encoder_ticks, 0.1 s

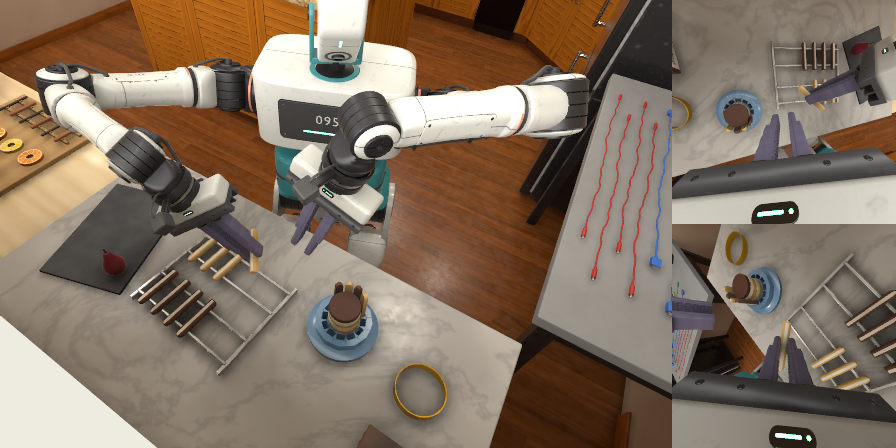R joints 111 50 -94 106 -53 73 45, 412 -94 1011, -7 53 -85, 16 -83 -53, 14. L joints 131 23 -104 89 -45 79 39, 428 12 1090, 0 -31 -95, -38 -88 28, 17. Torso joints 288. Base. Camera 812 98 1618, -63 -6 -77, -15 99 5
3309,2620,973,3257,1450,2883,2555,14,3536,2314,864,3056,1539,2947,2493,17,288,0,0,2048

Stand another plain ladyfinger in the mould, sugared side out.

3329,2643,943,3267,1487,2830,2798,10,3555,2318,853,3055,1582,2911,2576,17,288,0,0,2048
